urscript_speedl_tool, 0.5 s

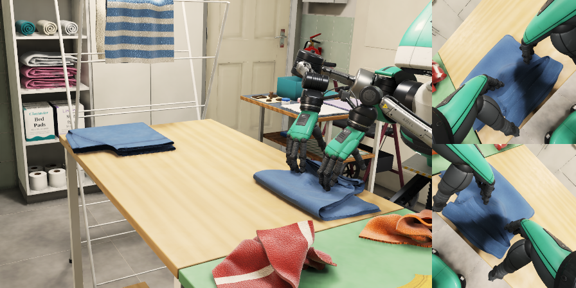R 292 432 1310, 32 94 14, -68 33 -66, 96, tips 15 -12 123, 21 105 124, 4 106 125, -13 107 121, -27 102 104. L 349 432 1182, 30 94 17, 91 -34 23, 96, tips 15 12 123, 21 -102 125, 4 -106 125, -13 -107 122, -27 -101 104. Base. Camera 478, 1 29 96, 100 -3 0

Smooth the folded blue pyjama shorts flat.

speedl(in_tool([0.014, -0.048, 0.019, 0.00, 0.00, 0.00]), a=5) # right
rq_move(0) # right
set_thumb([0.000, 0.000, 0.000]) # right
set_index([0.000, 0.000, 0.000]) # right
set_middle([0.000, 0.000, 0.000]) # right
set_ring([0.000, 0.000, 0.000]) # right
set_little([0.000, 0.000, 0.000]) # right
speedl(in_tool([0.012, 0.053, 0.022, 0.00, 0.00, 0.00]), a=5) # left
rq_move(0) # left
set_thumb([0.000, 0.000, 0.000]) # left
set_index([0.000, 0.000, 0.000]) # left
set_middle([0.002, 0.000, 0.000]) # left
set_ring([0.000, 0.000, 0.000]) # left
set_little([-0.001, -0.002, -0.002]) # left
set_base([0.000, 0.000, 0.000])
